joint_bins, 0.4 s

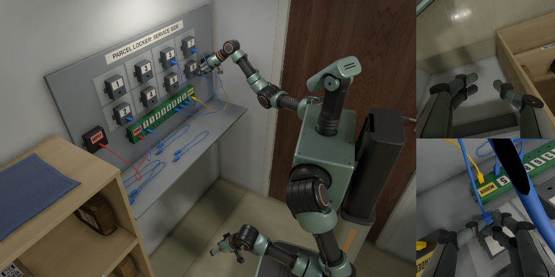R joints 66 36 64 37 -88 -72, 727 -506 1125, 74 7 -67, 32 84 43, 0, tips 0 -9 144, 12 16 148, -12 -1 141. L joints -34 9 132 11 -64 -117, 367 231 713, 56 -11 -82, 47 86 20, 26, tips 0 22 145, 12 -22 147, -12 -21 146. Torso joints 620. Base. Camera 98 849 1849, 32 -71 -62, -93 -37 -5

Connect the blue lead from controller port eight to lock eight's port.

136 124 113 123 133 121 0 128 128 128 128 128 128 128 128 128 128 128 128 128 128 128 54 128 128 128 128 128 128 128 128 128 128 128 128 128
